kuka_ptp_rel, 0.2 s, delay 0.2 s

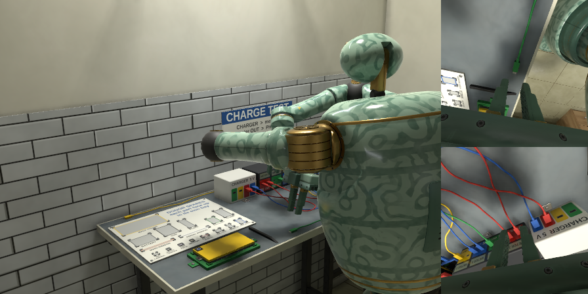R joints 113 7 -108 91 -122 88 -112, 536 9 122, 30 -4 -95, 14 99 0, 20. L joints 94 20 -97 132 -139 127 -15, 299 103 75, -3 28 -96, -99 -12 -1, 22. Torso joints 259. Base. Camera -650 896 604, 84 -48 -26, -50 -87 -3

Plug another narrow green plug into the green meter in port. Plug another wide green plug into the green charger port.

R: PTP_REL {A1 1.50, A2 6.25, A3 -1.56, A4 7.82, A5 -2.43, A6 2.85, A7 7.23}
R: GRIP(22.7)
